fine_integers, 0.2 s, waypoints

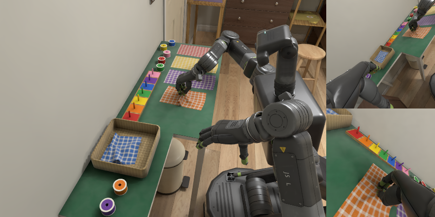R 435 -257 846, -2 1 -100, 98 -22 -2, 0, tips 16 45 122, 22 55 125, 5 53 124, -13 49 122, -28 51 109. L 321 286 1083, 0 0 -100, -86 52 0, 96, tips 15 12 123, 21 -106 124, 4 -106 125, -13 -107 122, -28 -104 102. Base. Camera 446 702 1598, 7 -74 -67, -100 -9 -1
43479,-25720,84635,-24416,-19527,156,0,1568,4478,12184,2235,5505,12519,520,5261,12411,-1263,4900,12168,-2771,5093,10931,32111,28588,108328,15440,-27320,27,9600,1510,1200,12309,2107,-10567,12423,400,-10620,12530,-1251,-10689,12154,-2812,-10438,10221,0,0,0

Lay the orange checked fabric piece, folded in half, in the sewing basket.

43452,-25674,89154,-24424,-19531,146,0,2159,7972,9882,1887,3115,11307,529,4202,11874,-1263,5006,12167,-2753,5185,10932,32108,28577,108321,15438,-27319,37,9600,1510,1199,12309,2107,-10565,12424,400,-10620,12530,-1251,-10689,12154,-2812,-10438,10221,36,-47,0
